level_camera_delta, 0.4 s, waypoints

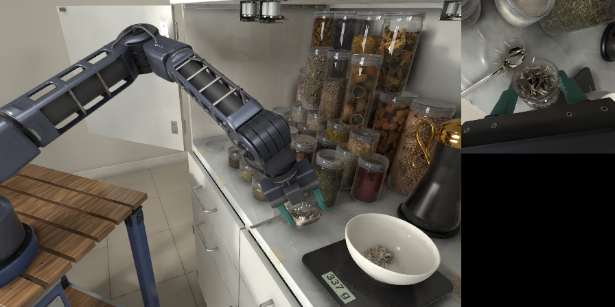R 168 407 496, 48 87 10, 87 -49 7, 67. Camera 453, 0 46 89, 100 0 0

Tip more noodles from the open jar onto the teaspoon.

R502503505467493502494
